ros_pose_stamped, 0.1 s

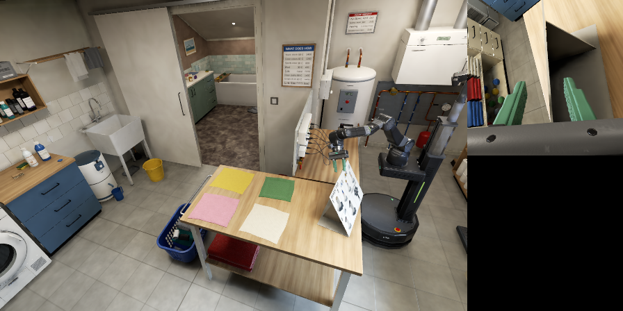R 513 647 291, -23 70 -68, 86 -18 -48, 44. Base. Camera 601 1948 1252, 37 -74 -56, -92 -39 -9
pose: {position: {x: 0.5125, y: 0.6472, z: 0.2905}, orientation: {x: -0.760, y: -0.509, z: -0.107, w: 0.389}}
gripper: {position: 0.0436}
base: {forward: 0.0000, left: 0.0000, turn_left: 0.000}

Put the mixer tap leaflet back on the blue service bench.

pose: {position: {x: 0.5059, y: 0.6551, z: 0.2784}, orientation: {x: -0.760, y: -0.508, z: -0.108, w: 0.391}}
